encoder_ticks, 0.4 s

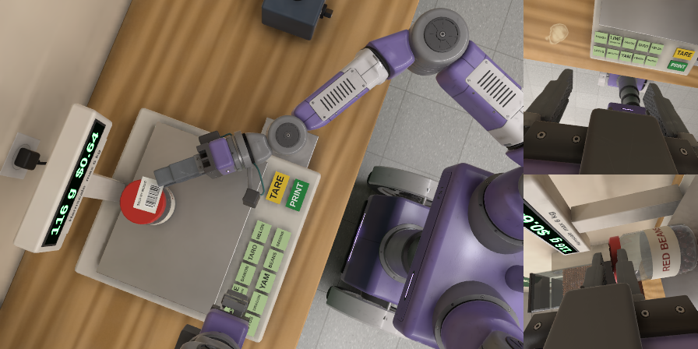R joints 30 77 68 92 -7 -20 10, 674 63 208, 77 64 -2, -2 -1 -100, 18. L joints -8 25 -2 57 -19 99 4, 486 238 348, 0 0 -100, 0 -100 0, 94. Torso joints 244. Camera 488 79 991, 4 -10 -99, -94 -35 0
2389,2923,2825,3094,1970,1822,2166,18,1953,2335,2029,2700,1826,3179,2093,94,244

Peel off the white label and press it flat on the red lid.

2352,2766,2732,3125,2127,1851,2188,18,1955,2335,2029,2699,1827,3179,2091,94,244
